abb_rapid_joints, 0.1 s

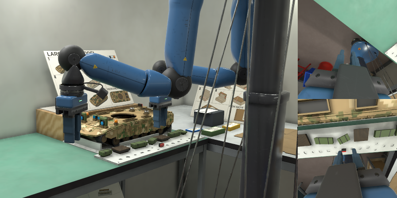R joints -33 -10 108 -1 -98 35, 325 -61 89, 0 -1 -100, -4 -100 1, 31. L joints 54 -3 113 0 -109 -38, 276 482 155, 0 0 -100, 28 -96 0, 22. Torso joints 815. Base. Camera -486 1229 444, 55 -82 -16, -83 -56 3
T_ROB_R: MoveAbsJ [-32.7,-10.5,108.0,-0.5,-97.6,35.1], vmax, fine, tool0;
T_ROB_R: g_MoveTo 30.7;
T_ROB_L: MoveAbsJ [53.8,-3.0,112.5,0.1,-109.3,-37.6], vmax, fine, tool0;
T_ROB_L: g_MoveTo 22.0;
Set_torso [815.1];
Set_base [0.0,0.0,0.0];

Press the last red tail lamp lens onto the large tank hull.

T_ROB_R: MoveAbsJ [-37.8,-11.3,104.3,0.0,-93.1,45.3], vmax, fine, tool0;
Set_base [0.1,0.1,0.0];
